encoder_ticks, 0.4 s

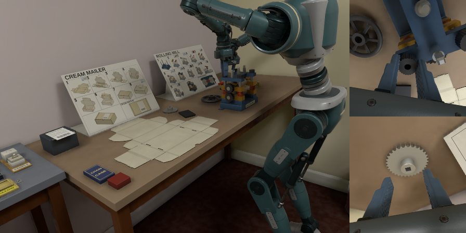R joints 92 39 -123 62 -97 50 64, 638 -393 74, 35 -22 -91, 53 85 0, 46. L joints 116 22 -119 116 -74 64 137, 368 60 183, 0 -1 -100, -81 59 -1, 25. Torso joints 420. Base. Camera -399 1211 471, 67 -66 -34, -73 -68 -10
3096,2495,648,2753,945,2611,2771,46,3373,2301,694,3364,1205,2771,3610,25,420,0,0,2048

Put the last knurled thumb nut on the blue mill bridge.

3097,2495,648,2753,945,2612,2771,46,3324,2324,743,3368,1162,2816,3009,1,419,0,0,2048
